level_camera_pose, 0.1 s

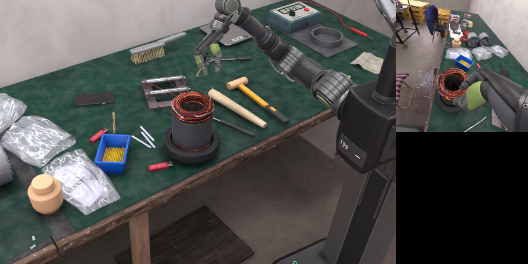R 68 818 1324, 30 86 -42, -95 24 -18, 13, tips 16 30 114, 18 68 113, 6 50 70, -12 46 64, -26 44 58. Camera 1877, 2 63 78, 100 -3 0
R517704581530586458405524482013t500500500i500500500m500500500r500500500l500500500

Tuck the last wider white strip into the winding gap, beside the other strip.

R517698581530586458405524482034t500483500i498518500r500499500
